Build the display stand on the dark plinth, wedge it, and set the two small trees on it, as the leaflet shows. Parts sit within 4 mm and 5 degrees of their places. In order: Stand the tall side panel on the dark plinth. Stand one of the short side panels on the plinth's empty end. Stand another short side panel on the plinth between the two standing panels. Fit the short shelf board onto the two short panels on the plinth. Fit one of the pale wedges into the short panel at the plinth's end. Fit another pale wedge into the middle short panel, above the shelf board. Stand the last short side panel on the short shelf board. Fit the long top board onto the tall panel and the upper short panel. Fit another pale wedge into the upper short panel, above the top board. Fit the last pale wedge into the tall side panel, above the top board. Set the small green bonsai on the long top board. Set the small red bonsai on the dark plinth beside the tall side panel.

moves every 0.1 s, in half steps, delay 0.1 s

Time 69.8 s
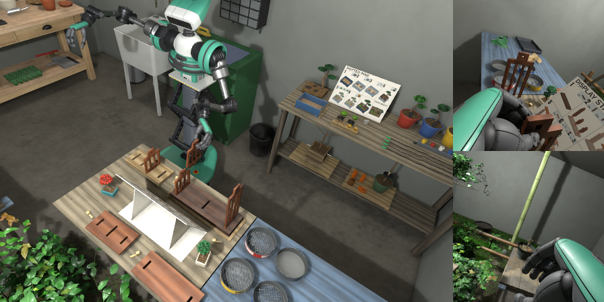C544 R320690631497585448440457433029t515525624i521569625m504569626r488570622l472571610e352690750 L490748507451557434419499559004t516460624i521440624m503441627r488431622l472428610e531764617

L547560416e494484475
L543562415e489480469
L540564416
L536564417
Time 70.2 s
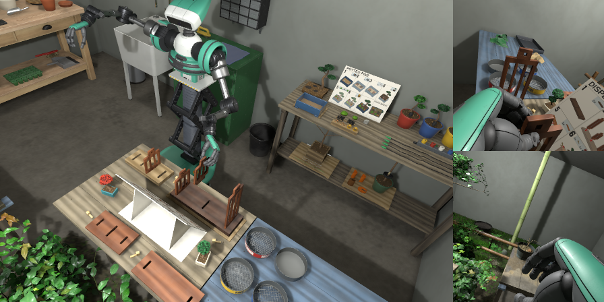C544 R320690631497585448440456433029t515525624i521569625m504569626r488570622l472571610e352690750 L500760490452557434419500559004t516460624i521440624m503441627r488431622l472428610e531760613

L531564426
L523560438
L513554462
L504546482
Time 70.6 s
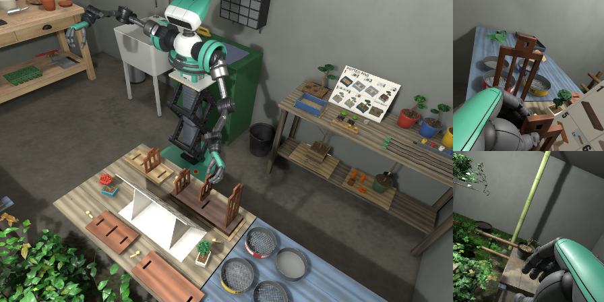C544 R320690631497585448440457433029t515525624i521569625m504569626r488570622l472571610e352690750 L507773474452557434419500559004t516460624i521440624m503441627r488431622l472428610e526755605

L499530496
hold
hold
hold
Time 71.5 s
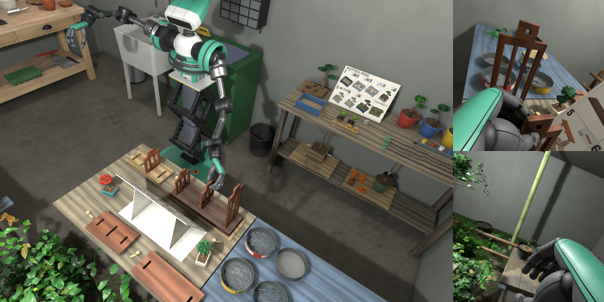C544 R320690631497585448440457433029t515525624i521569625m504569626r488570622l472571610e352690750 L507780472453558433419501558004t516460624i521440624m503441627r488431622l472428610e523755603

L490506505498502493500
L495506503
L499510502
L500512500
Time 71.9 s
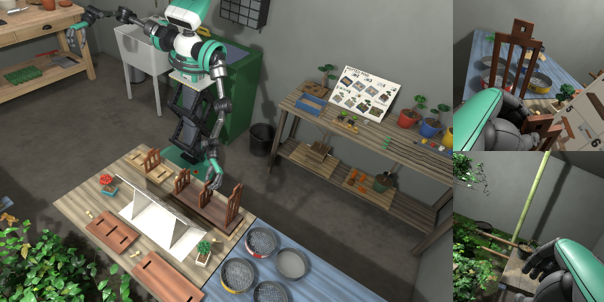C544 R320690631497585448440457433029t515525624i521569625m504569626r488570622l472571610e352690750 L505782473455559433420505559004t516460624i521440624m503441627r488431622l472428610e522756604

L500512500
hold
hold
hold
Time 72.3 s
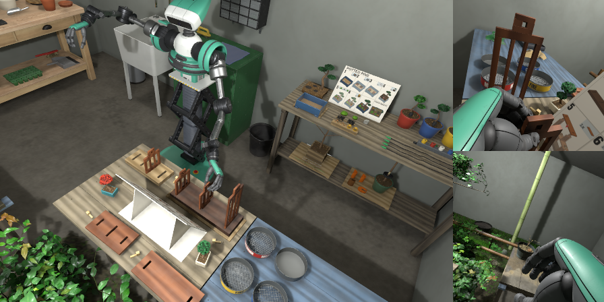C544 R320690631497585448440457433029t515525624i521569625m504569626r488570622l472571610e352690750 L505784473455559433420505559004t516460624i521440624m503441627r488431622l472428610e521756604

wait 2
L500516500
L500528500
L499526502
L500508500
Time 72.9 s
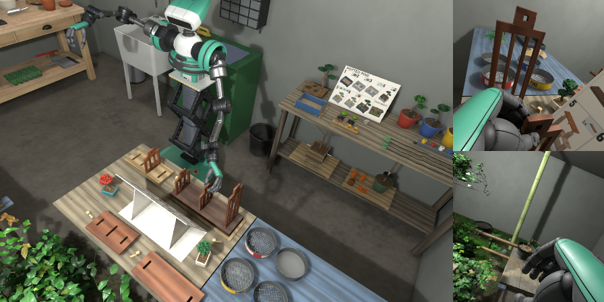C544 R320690631497585448440457433029t515525624i521569625m504569626r488570622l472571610e352690750 L505788473455559433420505559004t516460624i521440624m503441627r488431622l472428610e520757604

hold
hold
Lt498494498i499509497m501508497
L500500500t499498499i500503499m500503499
Lt500500499i500499500m500499500r500499500l500499500
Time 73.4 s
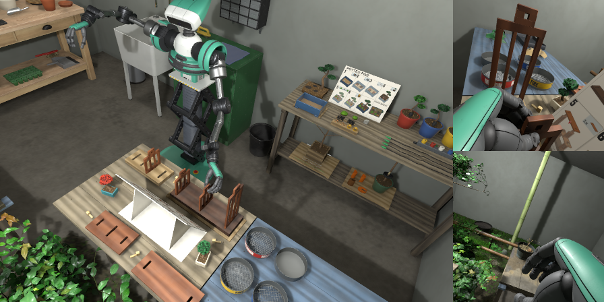C544 R320690631497585448440457433029t515525624i521569625m504569626r488570622l472571610e352690750 L505788473455559433420505559005t516462625i521441624m504442627r488431622l472428610e520757604

Lt500499499i500497500m500498500r500498500l500498500
Lt500500499i500497500m500497500r500497500l500497500
L503496503t500501500i500497500m500497500r500497500l500497500
L511484516t500507500i500494500m500494499r500495500l500494500e529508516
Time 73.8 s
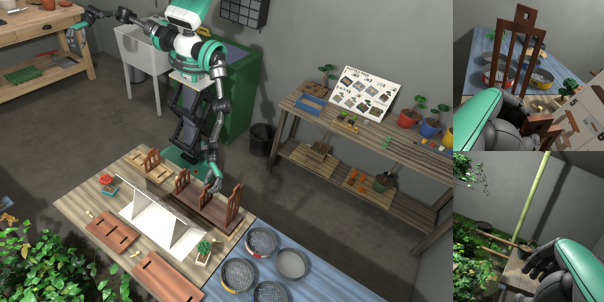C544 R320690631497585448440457433029t515525624i521569625m504569626r488570622l472571610e352690750 L505788473455559433420505559009t516463624i521438624m503439627r488428622l472426610e520757604

L522470535t500513500i500489501m500491499r500491500l500491500e551514531
L525460552501504496500m500493499r500494500l500494500
L523452564505508491500t499507500i500495501m501497499r500498500l500499499
L515446576508514484500i500500501r500502500l500503500
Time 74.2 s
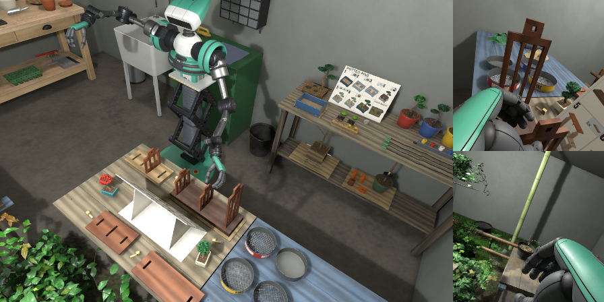C544 R320690631497585448440457433029t515525624i521569625m504569626r488570622l472571610e352690750 L510782481455560434420507560030t516474624i521428625m503430626r487421622l472418610e528759609

L507444587512520477500i500502500r500504500l500504500
L501444593515524473500i500504500r500505500l500504500
L500442595515524473500r500505500l501504500
L500442595515524473500r500505500l500504500e573462539
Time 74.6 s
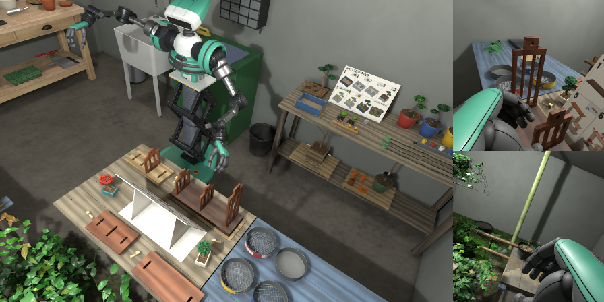C544 R320690631497585448440457433029t515525624i521569625m504569626r488570622l472571610e352690750 L511771499458572445430513570030t515476624i521430625m504431625r488425622l472423609e545757619

L500442595515524473500r500504500l500504500e564460536
L498442594516524471500r500503500l500504500
L499442592513524473500
L500446584513522475500
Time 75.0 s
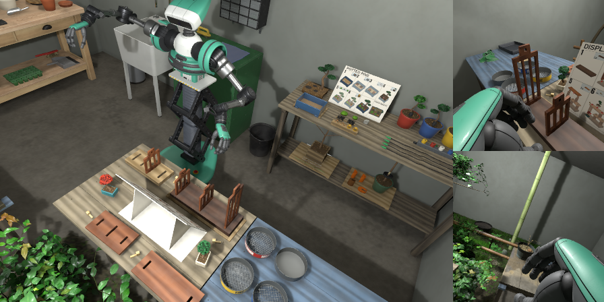C544 R320690631497585448440457433029t515525624i521569625m504569626r488570622l472571610e352690750 L511760518466584459445518582029t515476624i521431625m504431625r488430622l472428609e557750627

L501454574511520478500
L501462559510516482500
L503472543509512486500
L501484523
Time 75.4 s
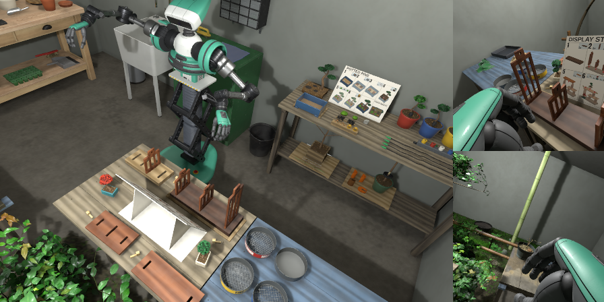C544 R320690631497585448440457433029t515525624i521569625m504569626r488570622l472571610e352690750 L512751533473591468458519589029t515476624i521431625m504431625r488431622l472428609e562747632

hold
hold
hold
hold
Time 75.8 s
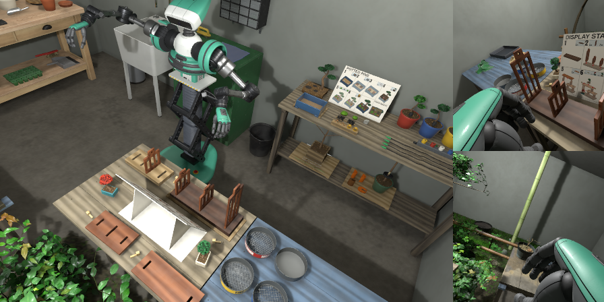C544 R320690631497585448440457433029t515525624i521569625m504569626r488570622l472571610e352690750 L512750535475592470460518590029t515476624i521431625m504431625r488431622l472428609e563747632

B500497503
B501493508
L499498502 B502488515
B503484520
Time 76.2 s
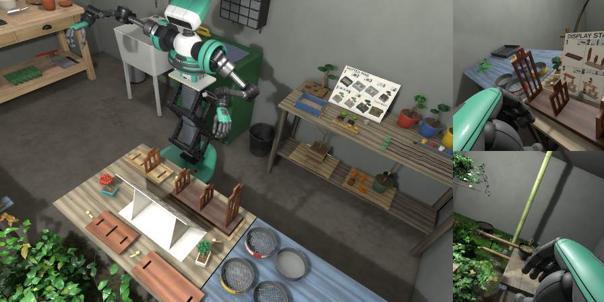C544 R320689629497585448441456432029t515525624i521569625m504569626r488570622l472571610e351690750 L513750536475592470459518589029t515476624i521431625m504431625r488431622l472428609e562747634

B504480525
B505476530
B506472536
B507467541
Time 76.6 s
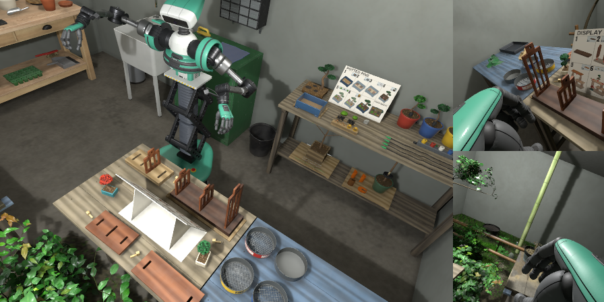C544 R317690622501585448446457428029t515525624i521569625m504569626r488570622l472571610e340690745 L516750544477592468453518586029t515476624i521431625m504431625r488431622l472428609e559747644

B508463546
B509460551
B509456556
B510453560
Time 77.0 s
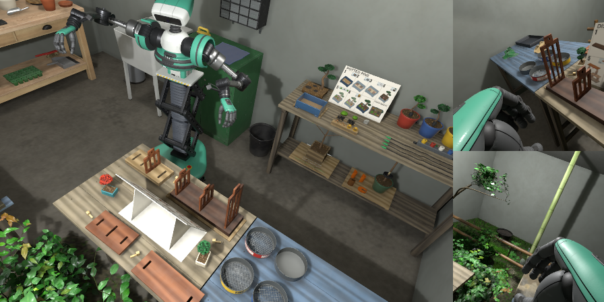C544 R313690610509585448457456421029t515525624i521569625m504569626r488570622l472571610e321690735 L522750559482592465441518579029t515476624i521431625m504431625r488431622l472428609e551747663

B511449564
B513447567
B514444571
B514441574
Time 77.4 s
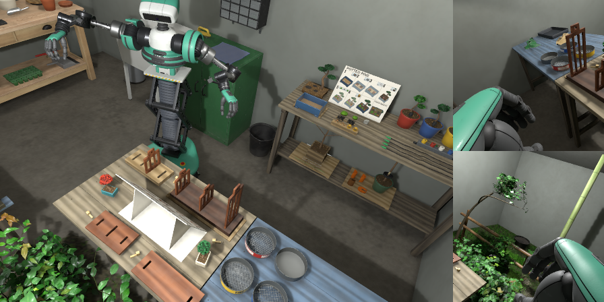C544 R311689592518585451472456415029t515525624i521569625m504569626r488570622l472571610e297690717 L526750580488592463428518567029t515476624i521431625m504431625r488431622l472428609e536747687

B515438578
B515436580
B516435583
B516434585
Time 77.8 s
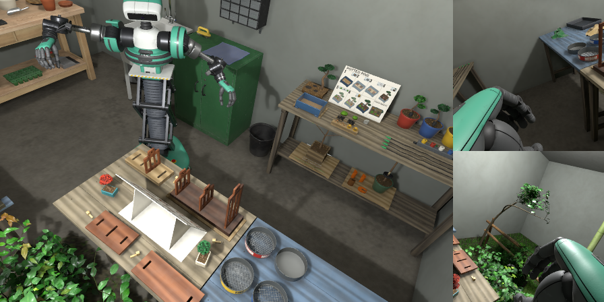C544 R313690570528585456491456410029t515525624i521569625m504569626r488570622l472571610e272690689 L525750606497592461415518549029t515476624i521431625m504431625r488431622l472428609e512747712

B517432587
B518431588
B518430589
B518430589
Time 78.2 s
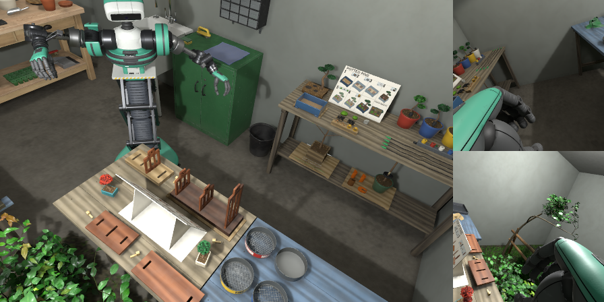C544 R321689547538585464514456411029t515525624i521569625m504569626r488570622l472571610e252690653 L518750634507592461405518527029t515476624i521431625m504431625r488431622l472428609e480747733

B518429590
B518429590
B518429590
B517430588
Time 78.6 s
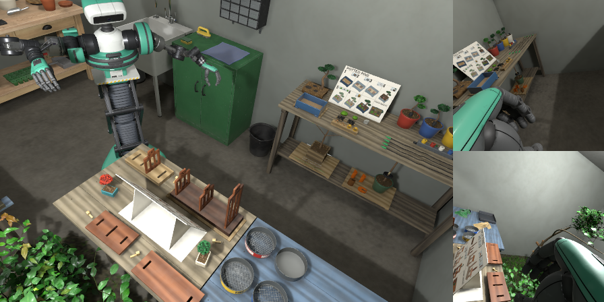C544 R335690526546585475536456417029t515525624i521569625m504569626r488570622l472571610e241690611 L503750660516592464402518502029t515476624i521431625m504431625r488431622l472428609e441747746

B517431587
B517432586
B517434585
B516435583
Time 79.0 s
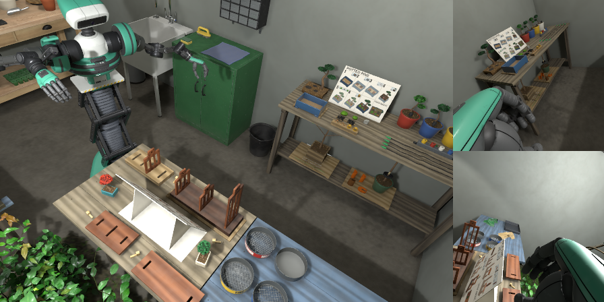C544 R353690509551585487555456429029t515525624i521569625m504569626r488570622l472571610e241690569 L483750680525592469404518478029t515476624i521431625m504431625r488431622l472428609e402747749

B515437580
B515439577
B514442574
B513444571
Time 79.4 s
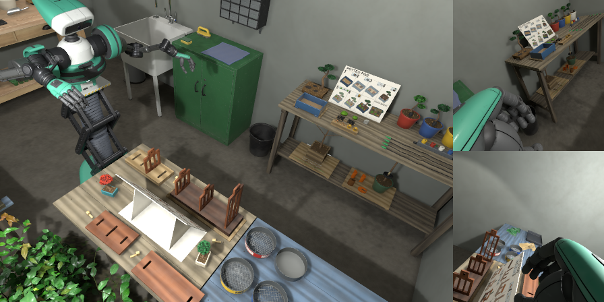C544 R373690498552585499569456443029t515525624i521569625m504569626r488570622l472571610e251690531 L461750694531592476412518457029t515476624i521431625m504431625r488431622l472428609e366747743

B512447567
B512450563
B511453559
B509457555
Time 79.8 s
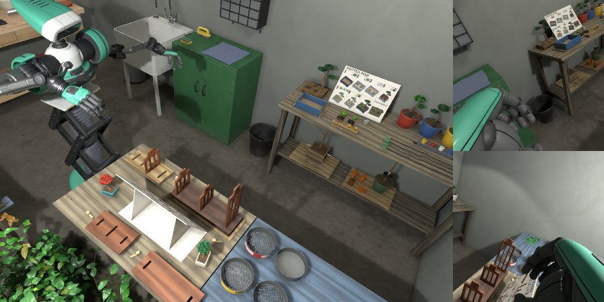C544 R391690493552585509579457457029t515525624i521569625m504569626r488570622l472571610e265690501 L441750702535592482421518441029t515476624i521431625m504431625r488431622l472428609e338747731

B508460550
B507464545
B507468541
B506472536
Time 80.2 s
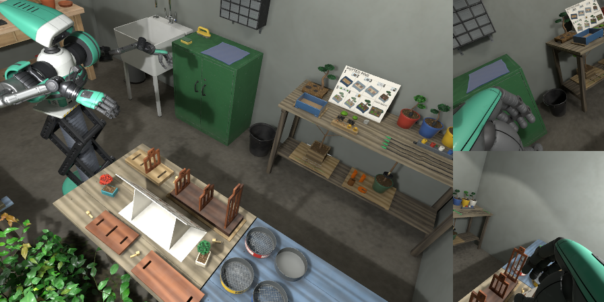C544 R403690491550585515584457467029t515525624i521569625m504569626r488570622l472571610e280690481 L427750705537592487429518432029t515476624i521431625m504431625r488431622l472428609e318747719

B505476530
B503480524
B503485519
B502489514
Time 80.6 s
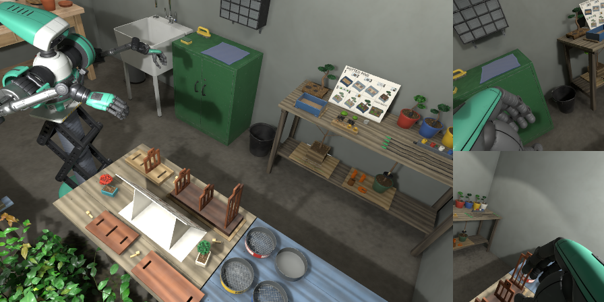C544 R413690491548585520587457475029t515525624i521569625m504569626r488570622l472571610e290690470 L416750706538592490436518425029t515476624i521431625m504431625r488431622l472428609e307747711

B501494508
hold
hold
hold
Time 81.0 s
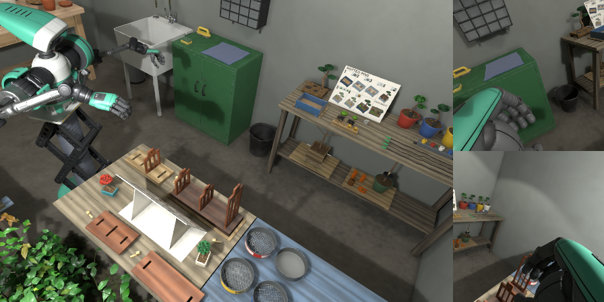C544 R415690491548585521587457477029t515525624i521569625m504569626r488570622l472571610e293690467 L414750706538592491437518424029t515476624i521431625m504431625r488431622l472428609e303747708

hold
hold
hold
R500506500e503512499 L500504500e504516493
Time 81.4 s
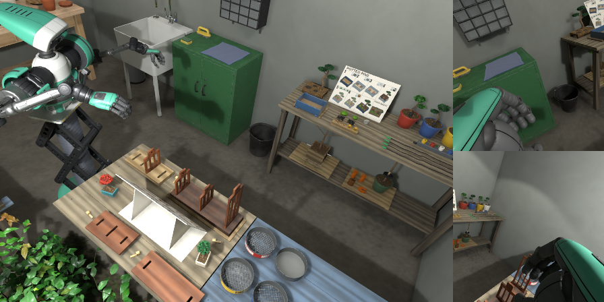C544 R415690492548585521587457477029t515525624i521569625m504569626r488570622l472571610e293690467 L414750706538592491437518424029t515476624i521431625m504431625r488431622l472428609e304747708

R501516503e508530496 L500516500e510542482
R502532501e512550496 L500530500e515566473
R503542499e512564496 L503542499e518578472
R503552499e512572496 L503550499e516584470
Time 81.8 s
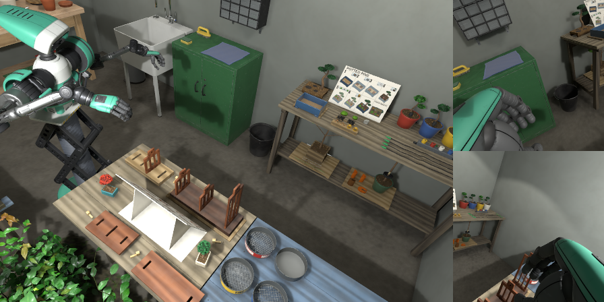C544 R415694492548585521587457477029t515525624i521569625m504569626r488570622l472571610e294695466 L413754706538592491437518424029t515476624i521431625m504431625r488431622l472428609e305754705

R503558499e510572495 L501556498e514582469
R502554501e509564497 L500552500e511574472
R499548502e508558496 L500548500e511566478
R499542502e509556497 L500544500e512562483
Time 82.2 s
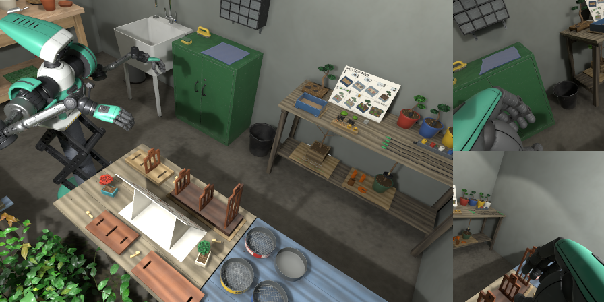C544 R415706491548585521587457477029t515525624i521569625m504569626r488570622l472571610e296709465 L414766706538592491437518424029t515476624i521431625m504431625r488431622l472428609e308770699

R500544500501500503500e509558497 L500544500e513560485
R500546500e511558497 L500542500e513560485
R502548501e509560497 L500546500e513562481
R500546500e508558496 L500546500e514562482
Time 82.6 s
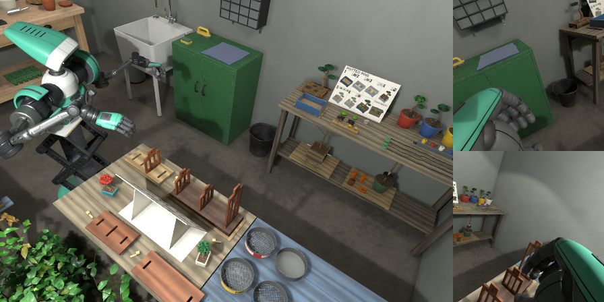C544 R415715491547586521587458476029t515525624i521569625m504569626r488570622l472571610e298721465 L414775706538592491438518424029t515476624i521431625m504431625r488431622l472428609e310783695

R500544500e508558496 L500546500e514562482
R500542500e508558496 L500544500e516562484
R500544500e509560497 L500544500e516562482
R498544499e508562496 L500544500e520564479
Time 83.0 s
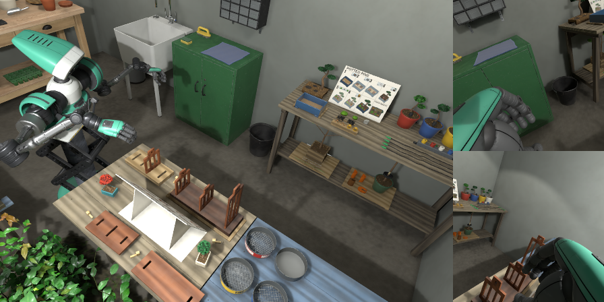C544 R415725491547586521587458476029t515525624i521569625m504569626r488570622l472571610e300733464 L414785706538592491438518424029t515476624i521431625m504431625r488431622l472428609e312796692

R497540501e509562497 L500540500e521564480
R497528501e514558496 L500530500e528560484
R497514501499498497500e513542498 L499516502e526544485
R497502501e507522498 L497504501e517524487
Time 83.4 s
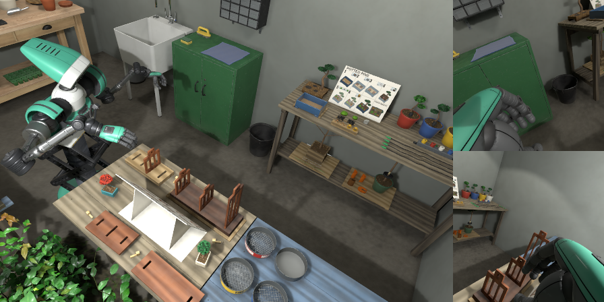C544 R415732491547586521587457476029t515525624i521569625m504569626r488570622l472571610e302745463 L414792706538592491438518424029t515476624i521431625m504431625r488431622l472428609e317809688

hold
hold
hold
hold
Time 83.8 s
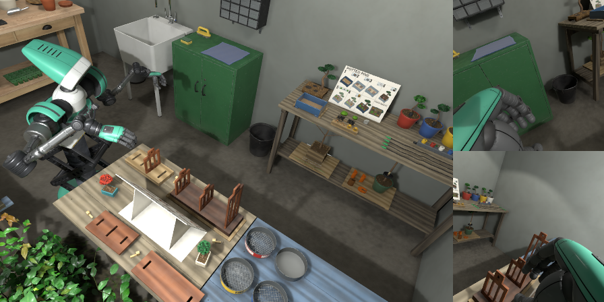C544 R414732492548585521587456477029t515525624i521569625m504569626r488570622l472571610e303748463 L413792706538592491438518424029t515476624i521431625m504431625r488431622l472428609e319812686

Rt500499500i500501500
Rt499490501i500513500m500506500r500502500
Rt497469500i500530498m499521500r500514501l499507500
Rt500450490i500547489m500546492r499535497l499521497 L500500500
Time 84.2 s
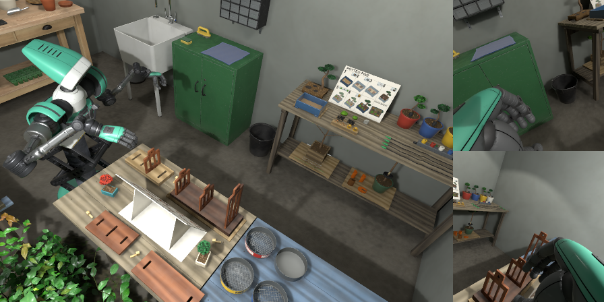C544 R415732492548585521587456477040t515520625i521576626m504572626r488571622l472571610e303748463 L413792706538592491438518424029t515476624i521431625m504431625r488431622l472428609e319812686

Rt500453483i500542485m500551484r500545490l494541486
Rt499468483i500531484m500536486r500541485l494543477
Rt500485488m500516491r501525488l498531478
Rt501492493i500507495m500507495r500513493l503514486
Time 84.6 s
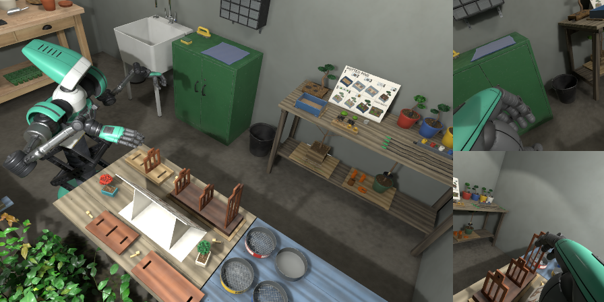C544 R415732492548585521587456477096t514468611i521626610m504625612r487620611l466616593e303748463 L414792706538592491438518424029t515476624i521431625m504431625r488431622l472428609e319812686

Rr500508495l503505494
R500500500502500501500
R504496501509500497500m500501499
R511486504528498492500
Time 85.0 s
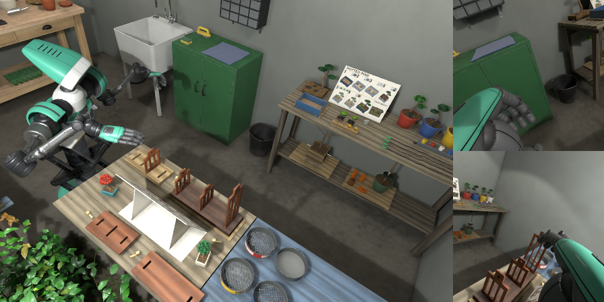C544 R415732492548585522587457477096t515464606i521630607m504630608r487631605l469625584e303748463 L414792706538592491438518424029t515476624i521431625m504431625r488431622l472428609e319812686

R520472502551498487500
R527452494575498483500e492500497
R532430475595502474500e488498498
R530410442607508468500e485500499
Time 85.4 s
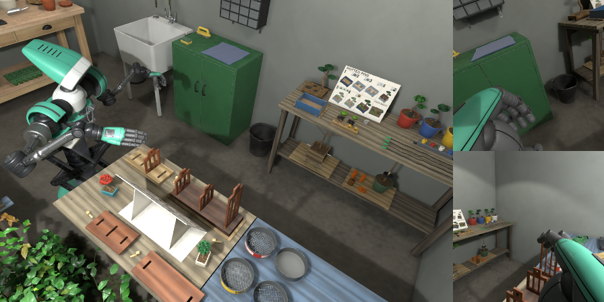C544 R419724493555565553584461461096t515464606i521630607m504630608r487631605l469625584e302748463 L414792706538592491438518424029t515476624i521431625m504431625r488431622l472428609e319812686

R522402408614514466500e486502498
R511404377613518464500e485502499
R499418363600520464500e485502499
R489440368582518468500e490502499
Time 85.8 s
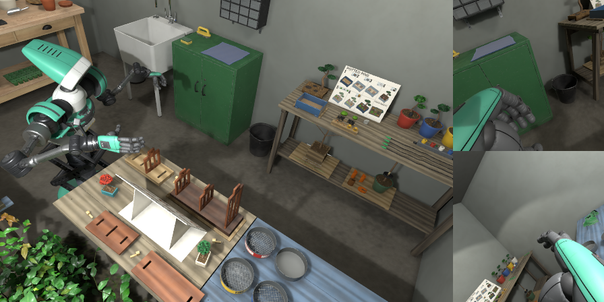C544 R424702474569497573572485432096t515464606i521630607m504630608r487631605l469625584e300748463 L414792706538592491438518424029t515476624i521431625m504431625r488431622l472428609e319812686

R486462394561516476500e492502499
R492482436536510487500e494502498
R497494476e498498499
R499498497
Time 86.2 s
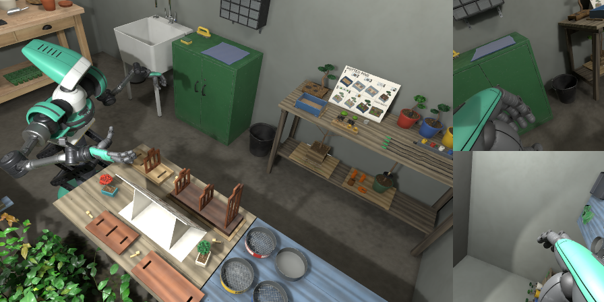C544 R422693455571463559565503424096t515464606i521630607m504630608r487631605l469625584e298749463 L413792706538592491438518424029t515476624i521431625m504431625r488431622l472428609e319812686

L500500500
R499500502
hold
hold
R498498493505502497500
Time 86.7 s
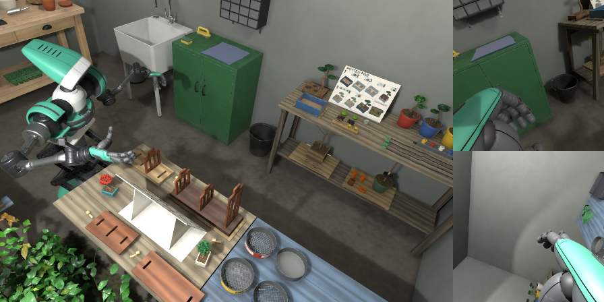C544 R422693455572463559564503424096t515464606i521630607m504630608r487631605l469625584e298748463 L414792706538592491438518424029t515476624i521431625m504431625r488431622l472428609e319812686

R493490464518506491500
R479482415540512482500
R462480359564520471500
R437490309585530461500
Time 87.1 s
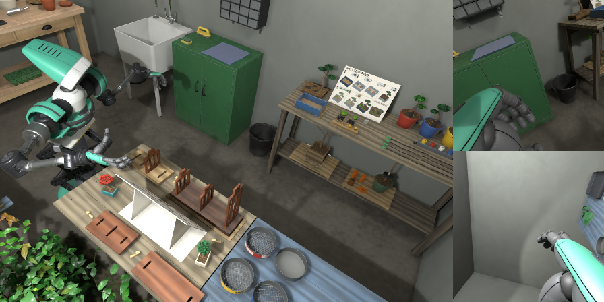C544 R419690444571447547561512422096t515464606i521630607m504630608r487631605l469625584e298749463 L414792706538592491438518424029t515476624i521431625m504431625r488431622l472428609e319812686

R404510273597540450500
R370540255602548441500
R346568264598552438500
R336590294588554438500
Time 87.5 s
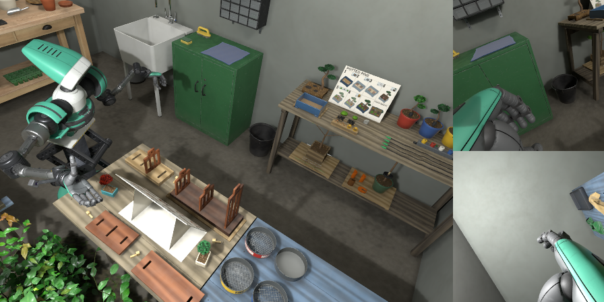C544 R398693396548414481550545426096t515464606i521630607m504630608r487631605l469625584e295750463 L414792706538592491438518424029t515476624i521431625m504431625r488431622l472428609e319812686

R346594342573552446500
R373584393554542459500
R417556439534528473500
R460526474517514487500
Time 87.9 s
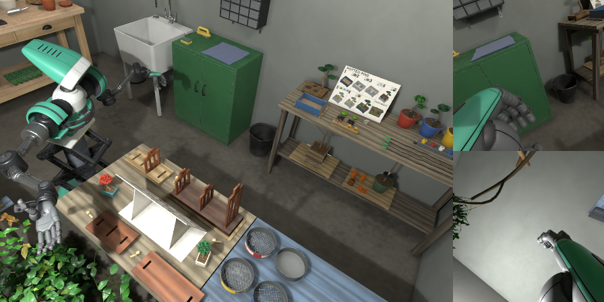C544 R368711364507425434546561435096t515464606i521630607m504630608r487631605l469625584e293750463 L414792706538592491438518424029t515476624i521431625m504431625r488431622l472428609e319812686

R489506494
R498500499501502498500
hold
hold
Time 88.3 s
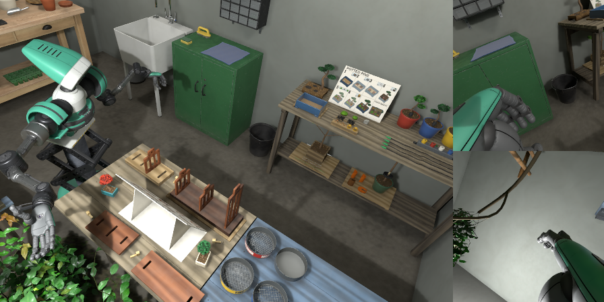C544 R365713362501428431546562436096t515464606i521630607m504630608r487631605l469625584e293750463 L414792706538592491438518424029t515476624i521431625m504431625r488431622l472428609e319812686

R500502500503500499500
R499508497508502496500
R496518494513502492500
R493532489521504488500
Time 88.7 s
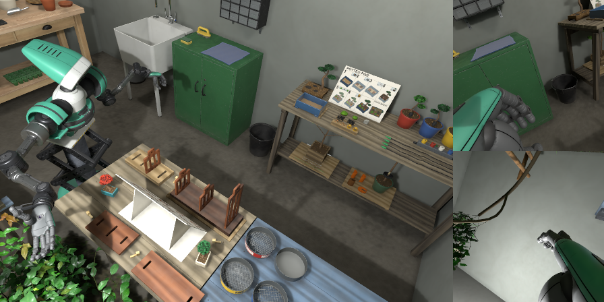C544 R365714362499430428546563438096t515464606i521630607m504630608r487631605l469625584e293750463 L414792706538592491438518424029t515476624i521431625m504431625r488431622l472428609e319812686

R492548487531506483500
R496564488540508480500
R498580493548510476500
R504596501557510475500
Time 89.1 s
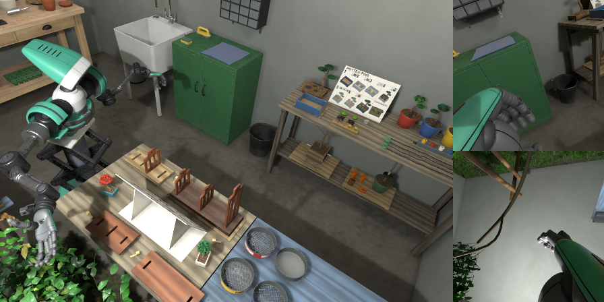C544 R363723359490446417551569449096t515464606i521630607m504630608r487631605l469625584e295750463 L414792706538592491438518424029t515476624i521431625m504431625r488431622l472428609e319812686

R513610513564508473500
R522618528571504475500
R532622549577502477500
R543622569581498478500
